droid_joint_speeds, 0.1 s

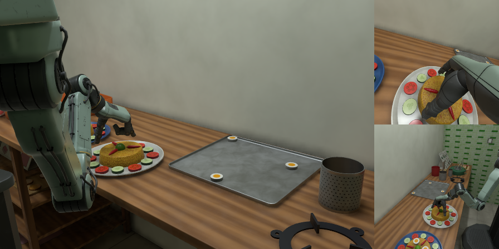R joints -36 25 114 -31 -108 58, 603 266 80, 16 23 -96, 82 -57 0, 81, tips 20 -12 147, 20 122 149, 8 53 90, -13 48 79. Torso joints 523. Base. Camera -354 -586 547, 82 47 -33, 49 -87 -4

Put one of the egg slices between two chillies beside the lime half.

[0.13, 0.06, 0.09, 0.06, -0.13, -0.20, 0.40, 0.000, 0.045, 0.000, 0.000, -0.031, 0.002, 0.000, 0.000, 0.000, 0.000, 0.000, 0.000, 0.000, 0.000, 0.000, 0.00]
